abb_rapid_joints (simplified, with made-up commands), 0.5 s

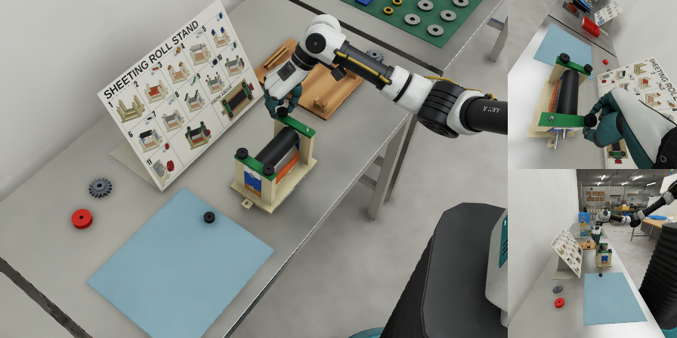R joints 28 35 76 60 -83 -51, 520 -403 149, -1 -1 -100, 70 71 -1, 12, tips 15 28 124, 15 67 126, 6 43 74, -10 41 66, -21 39 60. Torso joints 451. Base. Camera 300 501 1233, 18 -54 -82, -95 -31 0
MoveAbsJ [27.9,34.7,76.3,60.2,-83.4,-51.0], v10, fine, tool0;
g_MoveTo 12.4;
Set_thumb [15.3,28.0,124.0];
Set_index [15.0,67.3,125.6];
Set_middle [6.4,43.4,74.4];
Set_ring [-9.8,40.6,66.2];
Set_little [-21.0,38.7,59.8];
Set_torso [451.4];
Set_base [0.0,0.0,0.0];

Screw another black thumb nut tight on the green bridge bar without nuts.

MoveAbsJ [20.8,35.2,85.9,52.4,-75.1,-29.5], v80, fine, tool0;
g_MoveTo 0.0;
Set_thumb [16.4,37.3,121.5];
Set_index [16.8,54.8,122.8];
Set_middle [6.5,43.7,68.9];
Set_ring [-9.8,40.6,60.8];
Set_little [-20.3,39.1,54.7];
Set_base [0.1,0.1,0.0];
